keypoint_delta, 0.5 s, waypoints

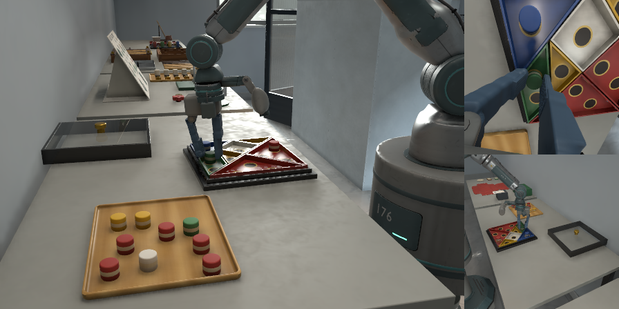R -41 352 1013, 9 100 -1, 99 -9 -11, 26. Base. Camera 394, 0 33 94, 100 0 0

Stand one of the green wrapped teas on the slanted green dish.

R500501500485501502514498499 B500500500
